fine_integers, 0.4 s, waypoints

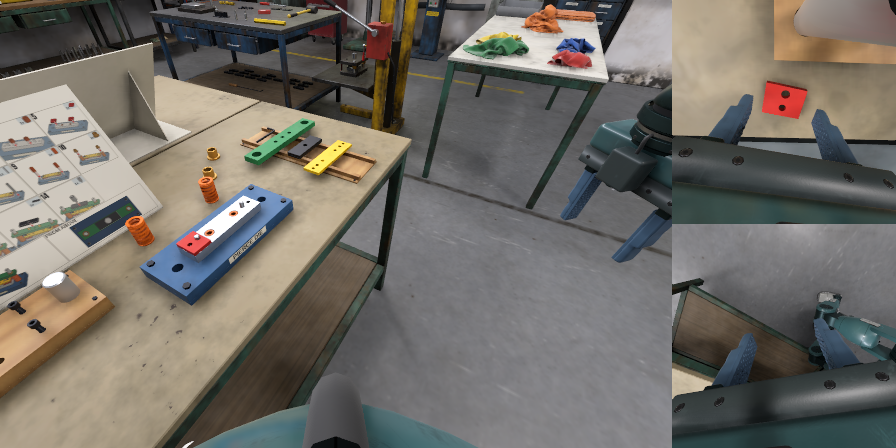R 388 -331 213, -1 0 -100, -96 -27 1, 68. L 158 665 39, -1 0 -100, -66 -75 1, 69. Base. Head 0 43. Camera 112 0 482, 73 0 -68, 0 -100 0
38783,-33112,21334,24940,-18966,-109,6774,15790,66500,3903,29341,-11125,-76,6939,0,0,0,-7,7517

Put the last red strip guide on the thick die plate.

38766,-33087,21315,24938,-18964,-109,6774,15876,66406,2853,29503,-10898,29,6966,23,-3,1,-3,7517
